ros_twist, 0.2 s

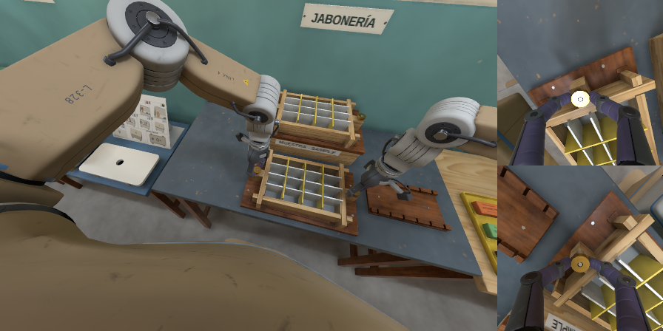R 402 -274 84, 0 0 -100, -63 78 0, 25, tips 0 -21 146, 0 21 147. L 400 70 84, 0 0 -100, 93 -36 0, 24, tips 0 21 146, 0 -19 146. Base. Head 15 57. Camera 87 17 604, 52 14 -84, 26 -97 0

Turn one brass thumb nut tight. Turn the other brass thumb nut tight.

right_twist: {linear: {x: 0.003, y: 0.003, z: 0.001}, angular: {x: 0.00, y: 0.00, z: -2.03}}
right_gripper: {position: 0.009}
right_thumb: {thumb_x: 0.000, thumb_y: -0.005, thumb_z: 0.005}
right_index: {index_x: 0.000, index_y: 0.000, index_z: 0.000}
left_twist: {linear: {x: -0.004, y: -0.003, z: 0.000}, angular: {x: 0.01, y: 0.01, z: -2.07}}
left_gripper: {position: 0.008}
left_thumb: {thumb_x: 0.000, thumb_y: 0.000, thumb_z: 0.000}
left_index: {index_x: 0.000, index_y: 0.000, index_z: 0.000}
cmd_vel: {linear: {x: 0.000, y: 0.000}, angular: {z: 0.00}}
head: {pan: 0.00, tilt: 0.00}
